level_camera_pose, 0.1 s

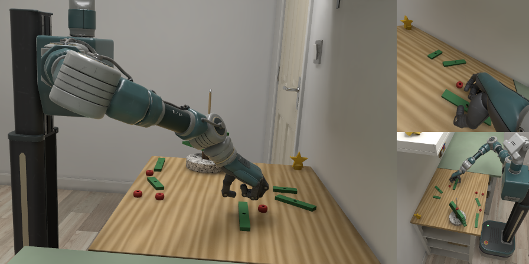R 133 371 961, 0 96 27, 100 0 0, 22, tips 16 21 107, 17 73 108, 6 44 74, -10 40 66, -22 39 60. Base. Camera 409, 1 21 98, 100 -5 0
R533593490500596527600500500022t500500500i500500500m500500500r500500500l500500500 B500500500

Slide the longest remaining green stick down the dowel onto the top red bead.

R533596485502596527600500493022t500501500m501499500r500501499
